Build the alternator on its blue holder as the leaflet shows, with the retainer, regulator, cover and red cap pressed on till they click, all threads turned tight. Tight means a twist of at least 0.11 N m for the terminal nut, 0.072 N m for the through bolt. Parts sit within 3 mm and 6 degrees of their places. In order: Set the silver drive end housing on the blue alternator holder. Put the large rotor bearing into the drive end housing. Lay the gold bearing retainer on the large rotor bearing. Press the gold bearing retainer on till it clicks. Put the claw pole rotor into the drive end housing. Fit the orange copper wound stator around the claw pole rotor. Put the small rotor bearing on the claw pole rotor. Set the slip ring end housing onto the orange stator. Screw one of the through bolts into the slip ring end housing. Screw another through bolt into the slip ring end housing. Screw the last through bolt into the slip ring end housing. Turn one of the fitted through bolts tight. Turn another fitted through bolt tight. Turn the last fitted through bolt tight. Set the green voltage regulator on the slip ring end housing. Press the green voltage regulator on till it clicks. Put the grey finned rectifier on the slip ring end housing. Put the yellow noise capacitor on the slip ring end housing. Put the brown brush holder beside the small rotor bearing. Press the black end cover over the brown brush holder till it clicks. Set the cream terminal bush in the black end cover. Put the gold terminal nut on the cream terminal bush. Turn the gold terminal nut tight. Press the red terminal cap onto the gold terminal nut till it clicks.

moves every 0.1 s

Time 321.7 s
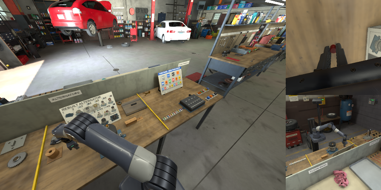C539 R375691330500600500436500577015e439586305

R525458510
R532463512
R535465513
R535465514
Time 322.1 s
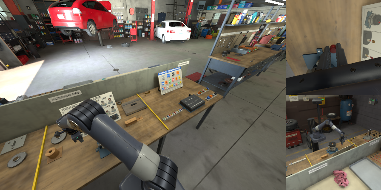C539 R388675336500600500436500577015e449568306

R535465514
R536465514
R536465513
R536467513501499499500
